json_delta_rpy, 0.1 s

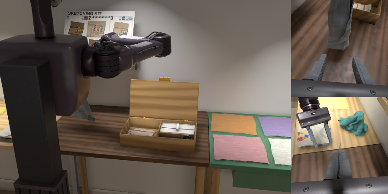R 503 80 344, 18 75 -64, 98 -12 13, 2. L 468 211 204, 20 -76 -62, -97 -26 0, 50. Base. Camera -1003 -557 814, 92 16 -36, 17 -99 -1

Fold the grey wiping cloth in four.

{"right": {"position": {"x": -1.6, "y": 0.4, "z": -0.6}, "rotation": {"roll": 0.0, "pitch": -0.1, "yaw": 2.8}}}
